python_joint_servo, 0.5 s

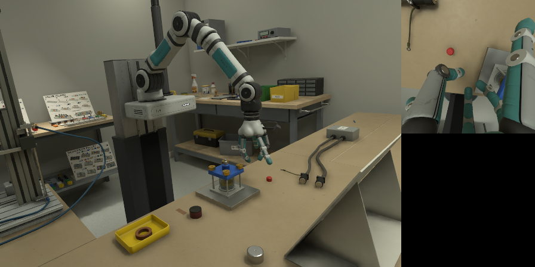R joints -3 46 94 -5 38 144, 643 16 110, 4 -5 -100, -73 -68 1, 33, tips 0 -25 147, 111 -36 131, 15 20 147, -14 20 146, -113 -37 129. Torso joints 741. Camera 1165 -801 465, -68 70 -25, 73 68 -8
arm.servo_j([-0.050, 0.804, 1.633, -0.089, 0.671, 2.512])
arm.gripper.move(0.033)
arm.move_thumb(0.000, -0.025, 0.147)
arm.move_index(0.111, -0.036, 0.131)
arm.move_middle(0.015, 0.020, 0.147)
arm.move_ring(-0.014, 0.020, 0.146)
arm.move_little(-0.113, -0.037, 0.129)
torso.move(0.741)

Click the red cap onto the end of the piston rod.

arm.servo_j([-0.109, 1.013, 1.393, 0.004, 0.731, 2.308])
arm.move_index(0.113, -0.036, 0.130)
arm.move_middle(0.015, 0.019, 0.146)
arm.move_ring(-0.013, 0.020, 0.146)
